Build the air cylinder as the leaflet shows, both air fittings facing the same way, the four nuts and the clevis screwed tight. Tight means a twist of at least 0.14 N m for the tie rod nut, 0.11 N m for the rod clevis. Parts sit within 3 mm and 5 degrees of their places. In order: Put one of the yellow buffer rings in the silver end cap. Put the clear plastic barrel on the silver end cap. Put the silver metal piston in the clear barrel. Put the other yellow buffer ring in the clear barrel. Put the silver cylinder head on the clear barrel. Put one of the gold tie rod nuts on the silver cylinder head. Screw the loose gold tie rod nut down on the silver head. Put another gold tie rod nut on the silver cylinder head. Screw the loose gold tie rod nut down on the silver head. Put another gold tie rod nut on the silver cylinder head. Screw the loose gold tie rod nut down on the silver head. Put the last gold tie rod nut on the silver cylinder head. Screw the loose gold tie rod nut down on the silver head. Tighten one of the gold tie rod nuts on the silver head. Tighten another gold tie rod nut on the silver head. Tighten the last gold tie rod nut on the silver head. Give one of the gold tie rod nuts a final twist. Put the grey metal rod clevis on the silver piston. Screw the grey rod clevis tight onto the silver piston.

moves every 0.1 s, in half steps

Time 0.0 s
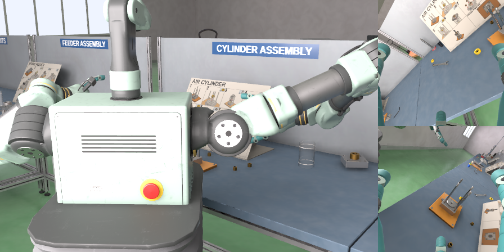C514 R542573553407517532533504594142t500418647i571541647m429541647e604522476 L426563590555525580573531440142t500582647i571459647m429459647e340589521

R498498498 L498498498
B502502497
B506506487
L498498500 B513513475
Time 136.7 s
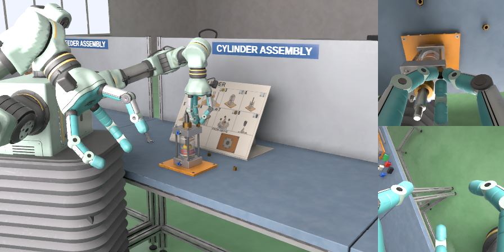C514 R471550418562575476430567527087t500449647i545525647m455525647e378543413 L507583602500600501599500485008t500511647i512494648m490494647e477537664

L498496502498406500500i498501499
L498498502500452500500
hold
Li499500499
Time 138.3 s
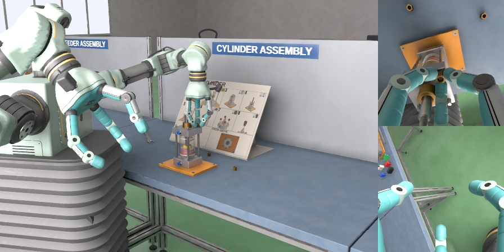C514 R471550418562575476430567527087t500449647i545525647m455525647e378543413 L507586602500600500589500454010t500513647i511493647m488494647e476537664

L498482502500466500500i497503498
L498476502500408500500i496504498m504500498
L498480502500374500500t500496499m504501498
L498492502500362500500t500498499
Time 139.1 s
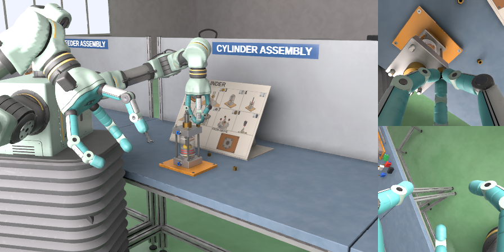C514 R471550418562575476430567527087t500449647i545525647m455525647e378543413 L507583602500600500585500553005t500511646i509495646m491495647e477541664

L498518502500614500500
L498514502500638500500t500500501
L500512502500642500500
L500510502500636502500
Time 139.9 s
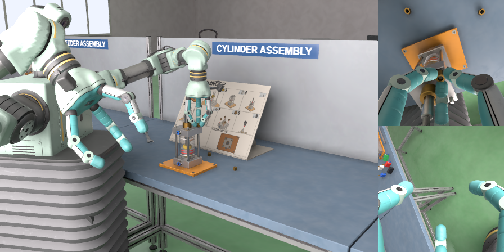C514 R471550418562575476430567527087t500449647i545525647m455525647e378543413 L507585602500600501587501450010t500513648i512493648m488494648e476536664

L498482502498372498500t500496498i496504498m504500498
L498492502500362498500t500498499
L498498502500360500500t500501500i500499500m500501500
L498502502500374500500
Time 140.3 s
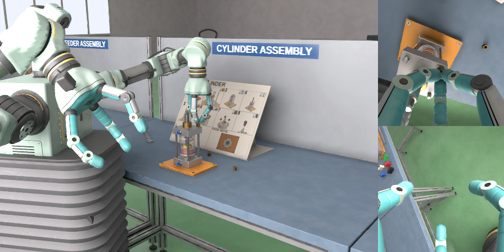C514 R470550418562575476431567527087t500449647i545525647m455525647e378543413 L507583602500600500598500518003t500510646i508496646m492494646e477539664

L498512502500454500500
L498522502500546500500
L498518502500614500500
L498516502500638500500i501500501m500499500
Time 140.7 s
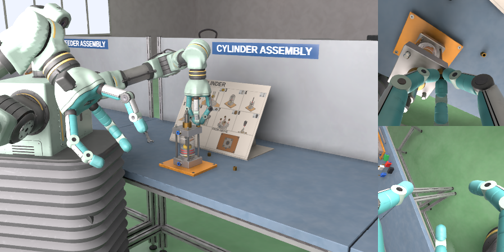C514 R470549418562575476431567527087t500449647i545525647m455525647e378543413 L507584602501600500597499525006t500512647i509494646m490495647e477540664

L500514502502644502500
L500510502502636502500
L500500502500596500500t500497499i499502500
L498490502498542500500i498503500
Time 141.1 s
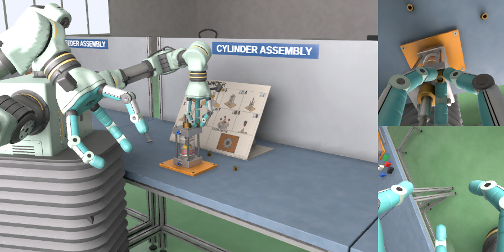C514 R471550418562575476430566527087t500449647i545525647m455525647e378543413 L507586602500600501586500449011t500513647i512492648m488494647e476537664

L496482502498468500500m503500499
L498476502500408500500t500497499i497504499m504500499
L498482502500372500500i496504498
L498492502500362500500i496503498m502501499
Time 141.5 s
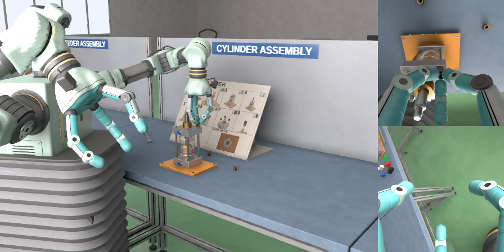C514 R470550418562575476430567527087t500449647i545525647m455525647e378543413 L507583602500600500597500475007t500511647i511494648m490494647e476537664

L498498502500360500500t500501500i499500499m500501500
L498502502500374500500i501499500m499500500
L498512502500454500500
L498522502500546500500i501499500
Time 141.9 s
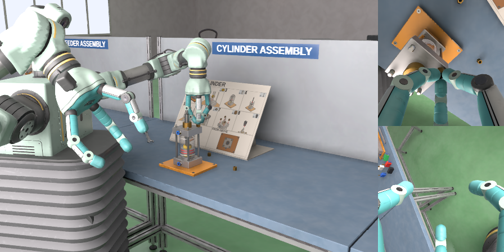C514 R470550418562575476430567527087t500449647i545525647m455525647e378543413 L507583602500600500585500553005t500511646i509495646m491494646e477540664

L498518502500614500500
L500516502500638500500
L500512502500644500500
L500510502500636500500
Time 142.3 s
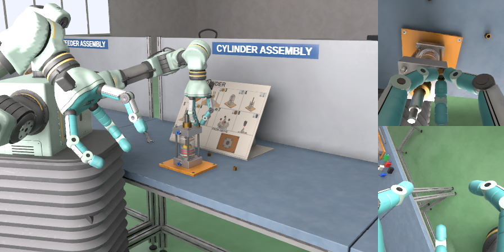C514 R470550418562575476431567527087t500449647i545525647m455525647e378543413 L507585602500600500598500482010t500513647i511493647m489494647e476538664

L498500502500596500500
L498490502500542500500t500498499m502501499
L498482502500468500500t500497499i498503499m503501499
L498478502500408500500m504500499
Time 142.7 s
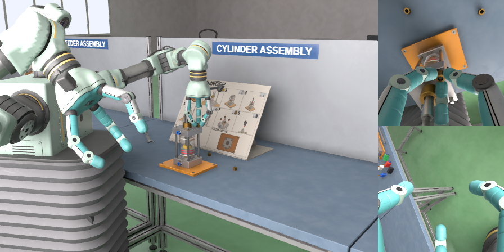C514 R471550418562575476430567527087t500449647i545525647m455525647e378543413 L507585602500600500584500446011t500513647i512492648m488494647e476536664

L498482502500372498500i497503499m504501499
L498492502500370500500
L498498500500408500500t500501500i499500500m500501500
L498498502500452500500i500499500m499500500
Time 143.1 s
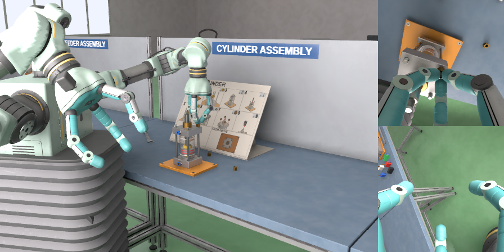C514 R470550418562575476431567527087t500449647i545525647m455525647e378543413 L507583602500600500599500515004t500510646i509495647m492495646e477538664

hold
L498498502
hold
L498498502500494500500
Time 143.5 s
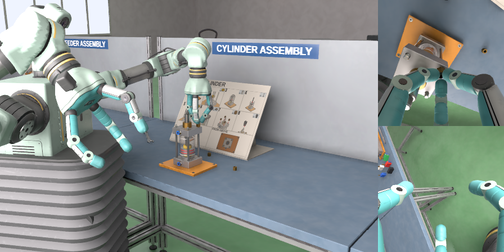C514 R470550418562575476431567527087t500449647i545525647m455525647e378543413 L507583602500600500596500527006t500511646i509494647m491495646e477539664

L498498502500452500500
L498500502500422500500
L498510500500470500500
L498520502500550500500
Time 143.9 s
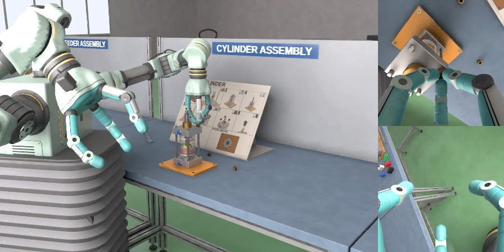C514 R470550418562575476430567527087t500449647i545525647m455525647e378543413 L507584602500600500587500549006t500511646i509494647m490495646e477540664

L498518502500614500500
L498514502500638500500
L500512502500644500500
L500510502500636502500i500502500
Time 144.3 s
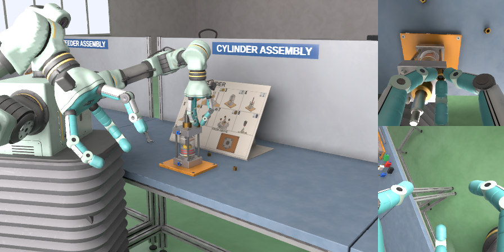C514 R470550418562575476431567527087t500449647i545525647m455525647e378543413 L507585602500600500596500472010t500513647i511492648m489494647e476538664

L498502502500596502500t500498500m501500500
L498490502500540500500i498504499m502500500
L498482502500468498500t500497500
L498478502500408498500t500497499i497505498m504500499
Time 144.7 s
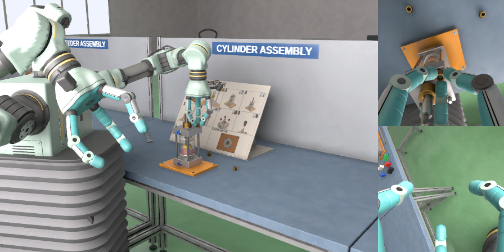C514 R471550418562575476430567527087t500449647i545525647m455525647e378543413 L507584602500600501590500457010t500512648i512494648m488494648e476536664

L498482502498374500500
L498492502498362500500i497502498
L498498502500358500500t500501500i500499500m500500499
L498502502500374500500m499500500
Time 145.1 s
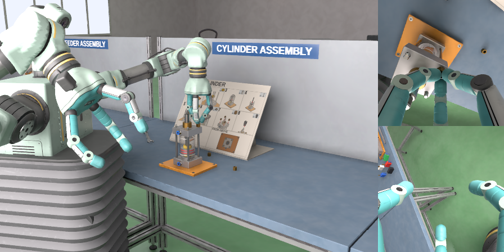C514 R470550418562575476431567527087t500449647i545525647m455525647e378543413 L507583602500600500596500528004t500510646i509496646m492494646e477539664

L498512502500454500500i501498501
L498520502500548500500
L498518502500614500500
L500516502500638500500
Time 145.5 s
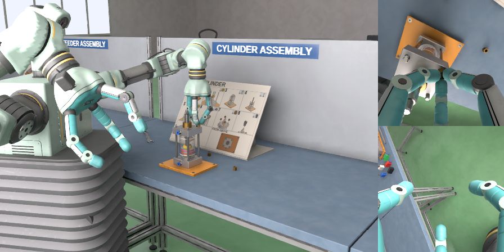C514 R470549418562574476431567527087t500449647i545525647m455525647e378543413 L507584602500600500597500525006t500512647i508495645m490495646e477539664

L500514502500642500500i502499502
L500512502500636502500
L500508500500596502500
L500504500500544500500t500499500i503499503
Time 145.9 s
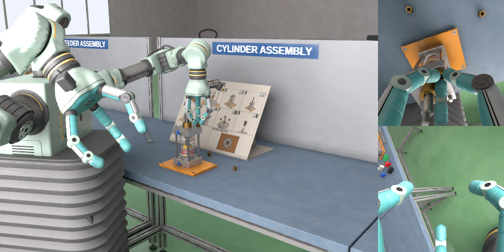C514 R470550418562575476431567527087t500449647i545525647m455525647e378543413 L507584602500600500586500450006t500512647i508494645m490494647e476536664

L498496500500470500500t500499500
L498490502500410500500
L498492502500374500500i503500502
L498494502500362500500
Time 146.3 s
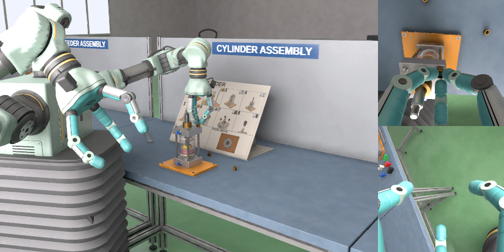C514 R471550418562575476430567527087t500449647i545525647m455525647e378543413 L507583602500600500600500496007t500511647i511494648m490494647e476537664

L496496502500358500500i499501499
L498500502500374500500
L498510502500454500500
L498520502500548500500i499500499
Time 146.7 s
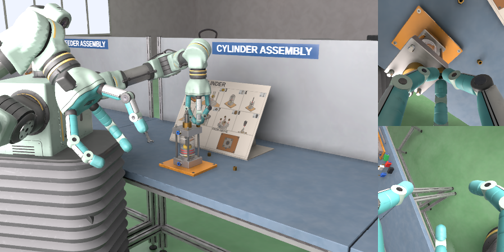C514 R470550418562575476431567527087t500449647i545525647m455525647e378543413 L507584602500600500587500550007t500511647i510494647m490494647e477540664

L498518502500614500500
L498512502500638500500
L498512502500642500500
L498510502500636502500
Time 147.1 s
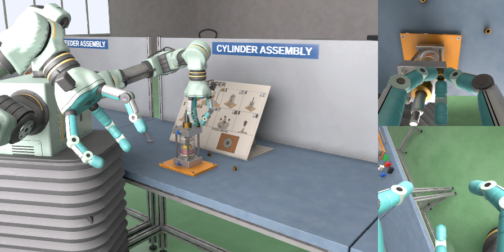C514 R470550418562575476431567527087t500449647i545525647m455525647e378543413 L507585602500600500598500482010t500513647i512493647m489494647e476538664

L498502502500596502500i497502499
L498490502500542500500t500498499m502501499
L498484502500468500500m503501499
L498478502500410498500t500497498i496504498
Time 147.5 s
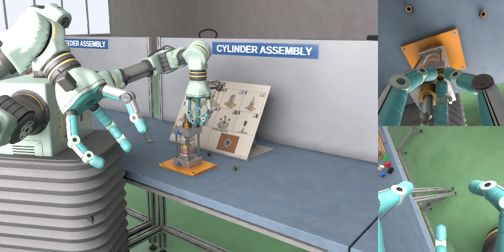C514 R471550418562575476430567527087t500449647i545525647m455525647e378543413 L507584602500600501590501457010t500513647i511493647m488494647e476536664

L498482502500372498500i496504498m504500498
L498492502500360498500t500498499m503500499
L498498502498358500500t500500501i501500500m501500500
L498502502498374500500t500501501m499500501
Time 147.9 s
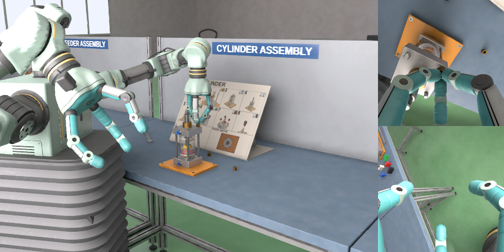C514 R470550418562575476431567527087t500449647i545525647m455525647e378543413 L507583602500600500592500539004t500510646i508496646m492494646e477539664

L498510502500456500500i502499501
L498520502500548500500m499500500
L498516502500614500500
L500514502500636500500i501499501
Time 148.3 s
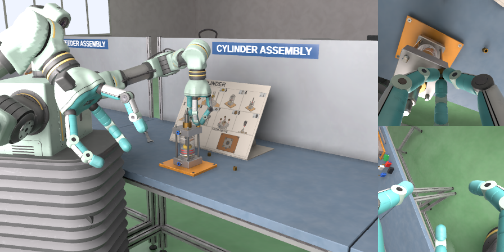C514 R470549418562575476431567527087t500449647i545525647m455525647e378543413 L507584602501600500597500525006t500512647i510495646m490495646e477539664

L500512502500642500500
L500510502500636502500
L498506502500598502500
L498496502500544500500t500498499
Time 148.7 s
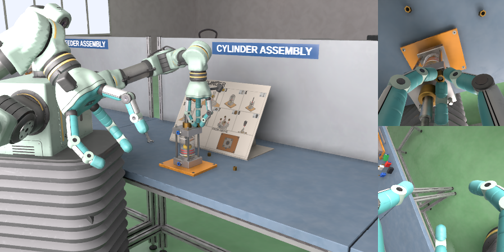C514 R471550418562575476430566527087t500449647i545525647m455525647e378543413 L507585602500600500584500446011t500513647i512492648m488494647e476537664

L498484502500468498500i498503499
L498478502500408498500t500497499i497504499m503500500
L498482502500372500500i497504498m504500499
L498492500500370500500
